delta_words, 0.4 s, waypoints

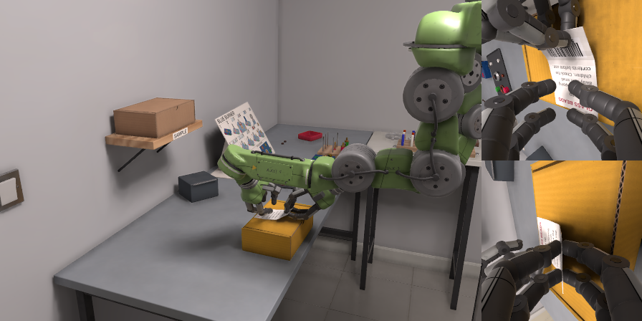R 144 560 1212, -72 62 31, 56 79 -26, 0, tips 18 -5 146, 18 5 145, -18 5 146, -18 -5 146. L 69 548 1228, 35 74 57, -42 67 -62, 12, tips 18 14 147, 18 -14 146, -18 -14 146, -18 14 147. Base. Camera 1525, -1 31 95, 100 2 0

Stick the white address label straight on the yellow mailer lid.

R right 0t500515492i500481490m500476486r500523487 L right 9 down 20 away 17 tipaway 0 open 1i500500500m500500500r500500500 B500500500
